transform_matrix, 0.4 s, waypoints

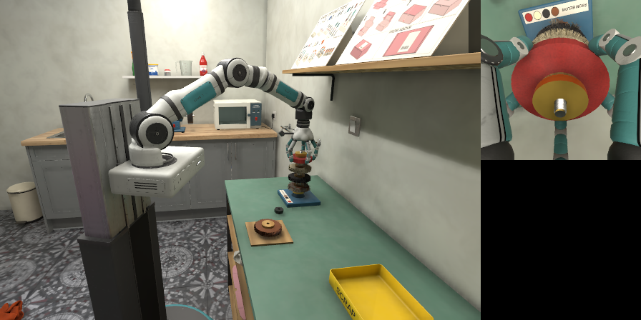R 563 479 1043, 0 0 -100, 72 69 0, 102, tips 0 -60 146, 57 -18 147, 34 47 147, -34 47 147, -56 -18 147. Base. Camera 493 -767 1413, -17 94 -30, 98 18 0
matrix: -0.691 0.723 0.000 0.563 0.723 0.691 0.000 0.479 0.000 0.000 -1.000 1.043; gripper: 0.102; thumb: 0.000 -0.060 0.146; index: 0.057 -0.018 0.147; middle: 0.034 0.047 0.147; ring: -0.034 0.047 0.147; little: -0.056 -0.018 0.147
base: 0.000 0.000 0.000

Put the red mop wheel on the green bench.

matrix: -0.691 0.723 0.000 0.563 0.723 0.691 0.000 0.480 0.000 0.000 -1.000 1.085; gripper: 0.087; thumb: 0.000 -0.037 0.143; index: 0.023 -0.008 0.138; middle: 0.014 0.019 0.138; ring: -0.014 0.019 0.138; little: -0.022 -0.007 0.138
